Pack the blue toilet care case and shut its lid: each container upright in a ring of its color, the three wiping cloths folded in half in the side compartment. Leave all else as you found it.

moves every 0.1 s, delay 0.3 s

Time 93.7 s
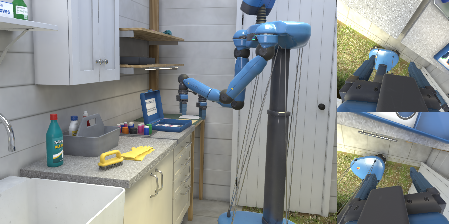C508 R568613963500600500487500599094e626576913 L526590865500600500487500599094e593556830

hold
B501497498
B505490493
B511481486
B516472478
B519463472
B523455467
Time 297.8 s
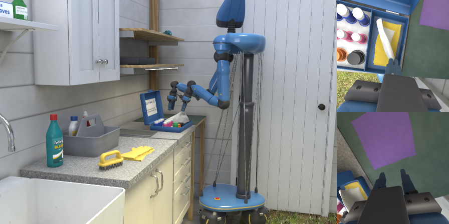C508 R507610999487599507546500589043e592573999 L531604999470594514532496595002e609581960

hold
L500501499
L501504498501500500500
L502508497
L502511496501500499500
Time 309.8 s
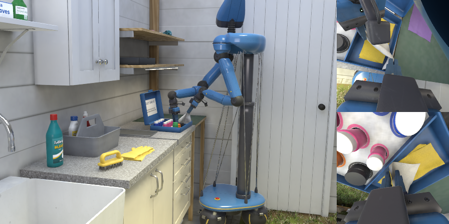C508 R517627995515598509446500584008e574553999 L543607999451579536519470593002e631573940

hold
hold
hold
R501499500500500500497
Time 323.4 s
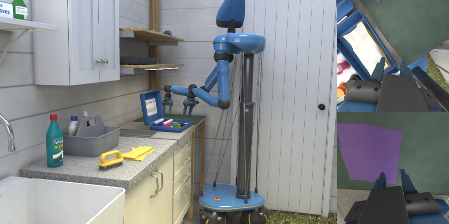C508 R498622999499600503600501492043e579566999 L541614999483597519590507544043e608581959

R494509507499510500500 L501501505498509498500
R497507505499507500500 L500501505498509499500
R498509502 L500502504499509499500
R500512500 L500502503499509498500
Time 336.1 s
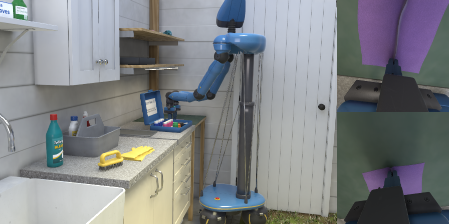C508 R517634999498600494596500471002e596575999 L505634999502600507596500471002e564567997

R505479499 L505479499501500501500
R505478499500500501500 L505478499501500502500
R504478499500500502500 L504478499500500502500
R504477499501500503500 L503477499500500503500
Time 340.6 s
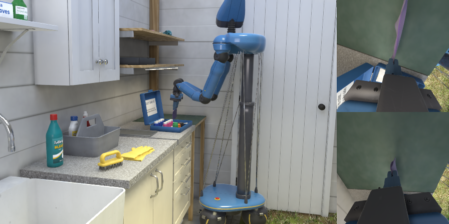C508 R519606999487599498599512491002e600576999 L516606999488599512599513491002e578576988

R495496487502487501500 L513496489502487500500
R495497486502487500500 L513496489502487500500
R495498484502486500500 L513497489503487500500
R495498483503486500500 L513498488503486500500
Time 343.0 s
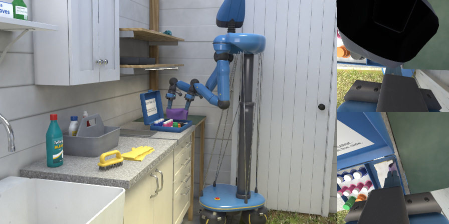C508 R502602999486599503538503592002e581565999 L538602999471595507538504592002e610581958

R492505475500498500500 L493505478500497500500
R492505478 L494505479
R494505480499499500500 L494505480499500499500
R495505483 L495505483499500499500
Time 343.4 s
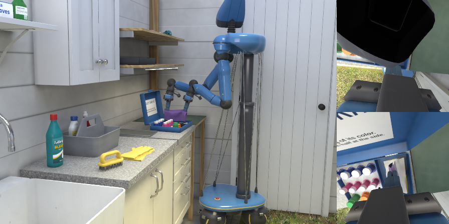C508 R498604999486599502533502594002e576559999 L534604998472596506533503594002e614581958

R495505485499500499500 L496505486
R496505488499500499500 L497505488499500499500
R497504491 L498504491
R498502496499500500500 L499502495499499500500
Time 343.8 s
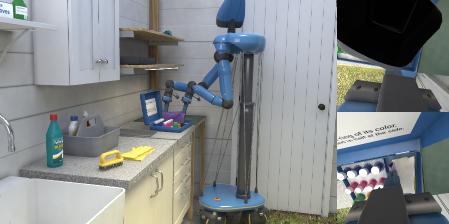C508 R495607999487599502532503595002e572554999 L532606990473596506532503595002e616580959

hold
hold
hold
R500500500
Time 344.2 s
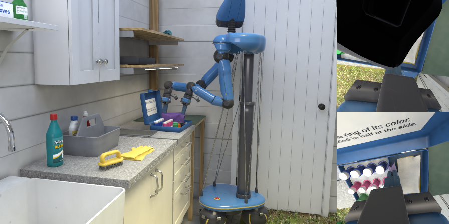C508 R494608999488599500532504595002e571553999 L531608987473596505532504595002e617580960

L500500500
hold
hold
hold
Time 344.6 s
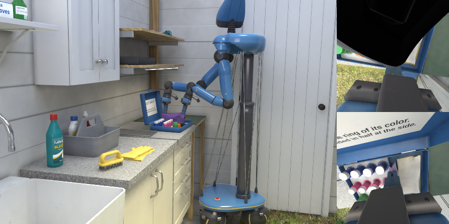C508 R494608999488599500532504595002e571553999 L531608987473596504532505595002e617580960

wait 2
R500502499500499500500 L500502498500500499500
R500504497499499500500 L499506497
R500507497 L500508498498500499500
R500509500498500499500 L501509500497500499500
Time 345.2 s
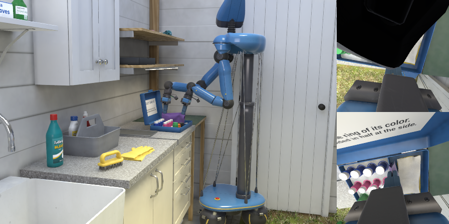C508 R494608999488599500532504595002e571552999 L531608987474596504532504595002e616580960

R501509504497500499500 L501509504498500499500
R502508508497500500500 L502509508498500499500
R504508511498499500500 L504508512497500500500
R505508514498499500500 L505507514498500500500
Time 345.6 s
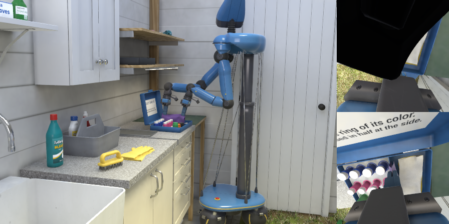C508 R494612999489599498532506595002e571553999 L531612986475597502532506594002e616580960

R505509516498500500500 L506508515498500499500
R505510516498500499500 L505510516498499499500
R505510516498500499500 L505510516498499500500
R505511516498500500500 L505510516498500500500
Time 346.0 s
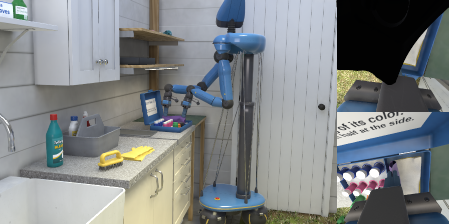C508 R496616999489599494531509595002e575558999 L532615992476597498532510594002e615581958

R504510515498500500500 L505510515
R504510514 L505510513499500499500
R504510512499500500500 L504510512499500499500
R503509510 L504509511499500500500
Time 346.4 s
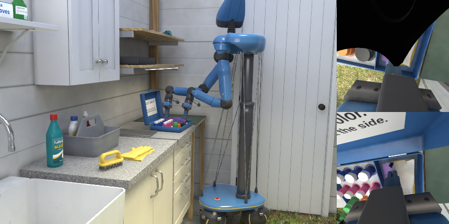C508 R498620999490599491531512594002e578562999 L535620999476597495532513594002e612581957

R503508509499500501500 L503508509
R503508507 L502507507
R502506505499500500500 L502506505499500500500
R501504504 L502505504
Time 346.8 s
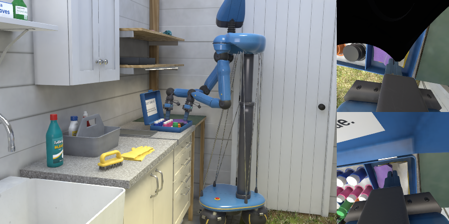C508 R500625999490599489531514594002e581565999 L537625999477597493532514594002e611581958

R500503503
R500501501
hold
hold
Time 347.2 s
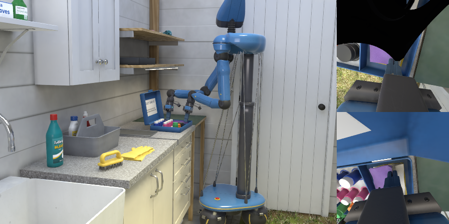C508 R500627999490599488532514594002e582566999 L537627999477597492532515594002e610581958

R500500500500500500526 L500500500500500500526
hold
hold
hold
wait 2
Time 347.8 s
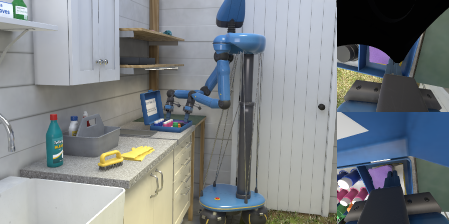C508 R500627999490599488532514594002e582566999 L537627999477597492532515594005e610581958

hold
hold
R500499500 L500499500
R500498500 L500498500
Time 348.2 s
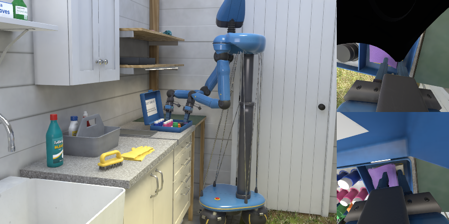C508 R500627999490599488532514594028e582566999 L537627999477597492532515594028e610581958

R500497500500500500505 L500497500500500500505
R501495500 L501495500
R501494500500500500509 L501494500500500500509
R501491501 L501491501
R501487502500500500508 L500487502500500500503
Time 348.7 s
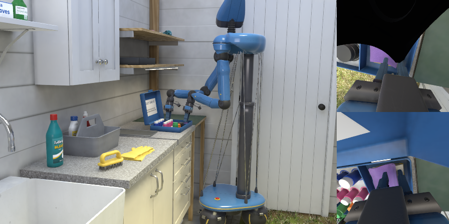C508 R500626999490599488532514594028e582566999 L537626999477597492532515594028e610581958

R500481503 L500482502
R500478503500500500503 L501478503500500500503
R501477503 L501477503
R501480503 L501479503
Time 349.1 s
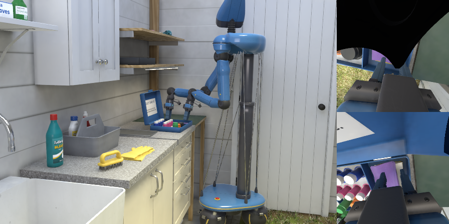C508 R501620999490599488532515594040e582567999 L537620999476597492532515594040e609581959

R501485503 L501485502
R501490502 L500490501
R500495500 L500495501
hold
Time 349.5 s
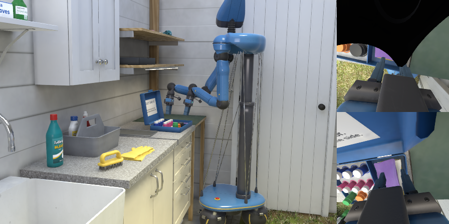C508 R501612999489599488532515594043e582566999 L538611999476597493532515594043e606582961

hold
hold
L500499500 B499501500
B495505500
R501499500 B490511500
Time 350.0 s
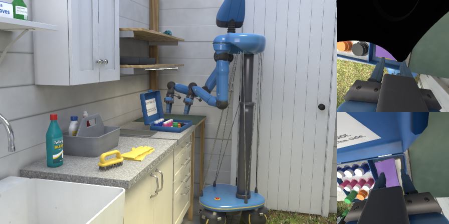C508 R501610999490599488532515594043e582566999 L538610999477597492532515594043e606582961

B484516500
B480521500
B475525500
R501499498 B472529501
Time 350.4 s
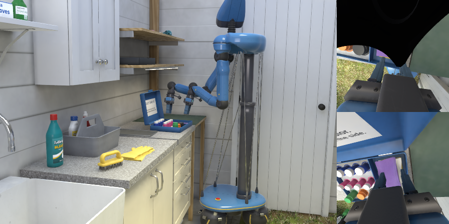C508 R503611999490599488532515594043e585566999 L539610999477597492532515594043e608582956

B469531501
B468533500
B467534500
B466535500
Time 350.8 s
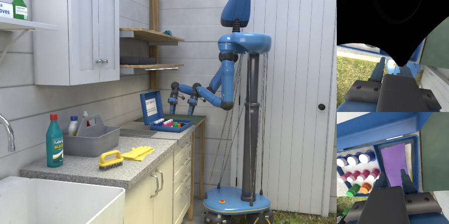C508 R511610999490599488531515594043e593566999 L548610990477597492532515594043e617582941

B466534500
B468532500
B471530501
B474527501
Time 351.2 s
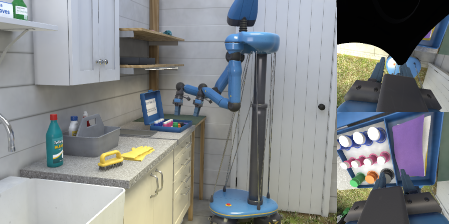C508 R522610984490599488531515594043e604566999 L558610971477597492532515594043e628582922

B477523500
B482518500
B487514500
B492508500
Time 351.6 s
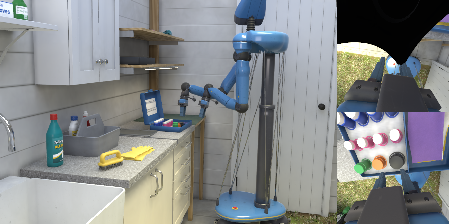C508 R531610967490599488531514594043e612566999 L567610955476597493532515594043e636582907

hold
hold
R500500504
R503499509
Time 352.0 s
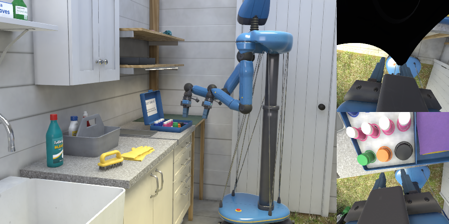C508 R534610961490599488531514594043e615566994 L571610948476597493532515594043e639582902

R507498515501500501500
R511496522502499502500
R514496528503499502500
R514496532503499502500
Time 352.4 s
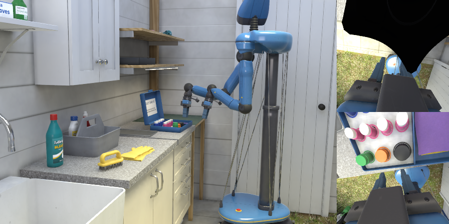C508 R535610964489599488531515594043e617568996 L570610950477597492532515594043e639582902

R514496534502499502500 L499499501500500500506
R514496534502499502500 L494495504502500502500
R514496534503499501500 L488490507504501504516
R514496533503499501500 L483485509505501506500
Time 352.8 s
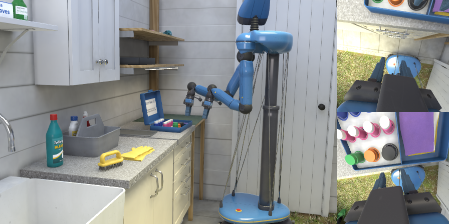C508 R541608977486599492529512595043e625573999 L571610949477597492532515594043e639582902

R515496533503499502500 L480482511506501506505
R516496533502499502500 L477481513505501506500
R516497533502499502504 L476481513504501506505
R517498532502498502500 L475481514504500505500
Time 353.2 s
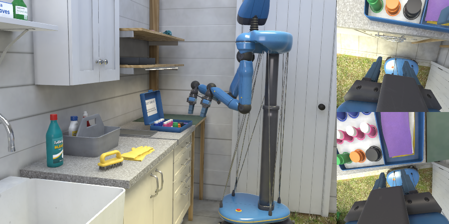C508 R548606992484599495527509596043e633577999 L565605953470595499532511594064e636582905

R517499532503497502506 L475482514503500505505
R517499532503497502500 L475482513503500505500
R518498532502498502503 L475482513503500505504
R518498531502498502500 L475482514503501505500
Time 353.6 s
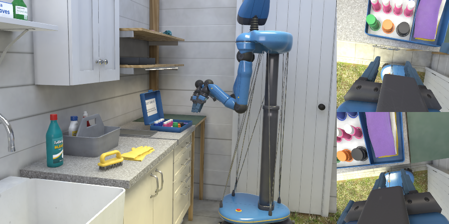C508 R556605999480598497524508597049e642579999 L554597959463593506532507595074e628581912

R518498531502497502500 L475482514503501505505
R517498532502497502500 L475482513504500505500
R517498532503498502505 L475482513504500505505
R518499532503498502500 L475482514503500505500
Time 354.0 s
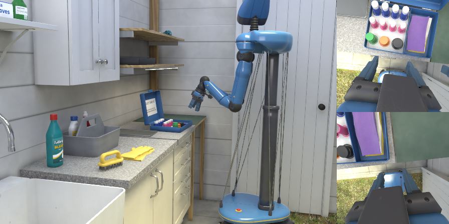C508 R564604999477597500520505598052e650581999 L543589965456589510532505595083e620580918

R518499532502498502500 L475482514503500505504
R516498529502498502500 L477483512503500505500
R514498525502498502503 L480485511503500504500
R511499520502498501500 L484488508502501503500
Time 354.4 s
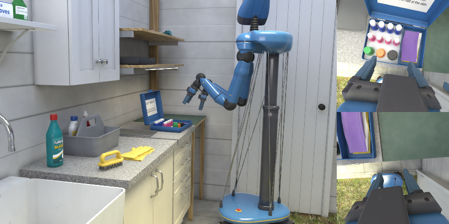C508 R572604999474596502516503599057e657582999 L532581972450585515532502595092e611577924

R508499514 L489491505501501502500
R504499507501500501500 L495495503501500501500
hold
hold
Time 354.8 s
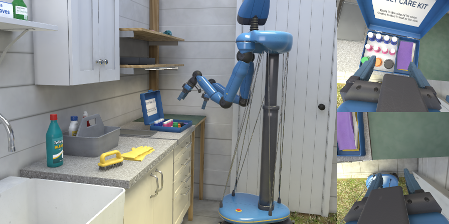C508 R578603999471596503513501599060e659582999 L523575976446582518533501595092e606575928

hold
R500500500
L499499500
L492496502501500502500
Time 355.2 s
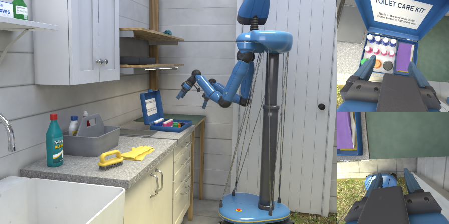C508 R578603999470595504513500599060e660582999 L523574977445582519532500595092e606574928

L484491505501500505500
L477486508502500507500
L472484510503500508500
L469482511503500508500
